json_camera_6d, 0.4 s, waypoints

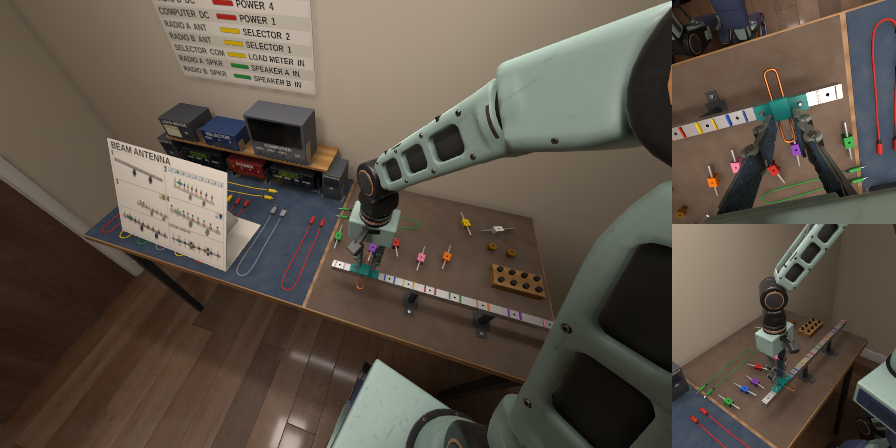R 79 94 638, 0 62 78, -95 -24 19, 25. Head 33 52. Camera 676, 0 -62 -78
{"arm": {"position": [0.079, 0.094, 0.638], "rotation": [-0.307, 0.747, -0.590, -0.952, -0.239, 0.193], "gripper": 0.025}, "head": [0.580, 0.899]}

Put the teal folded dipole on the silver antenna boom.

{"arm": {"position": [0.079, 0.094, 0.638], "rotation": [-0.307, 0.748, -0.589, -0.952, -0.238, 0.194], "gripper": 0.040}, "head": [0.577, 0.899]}
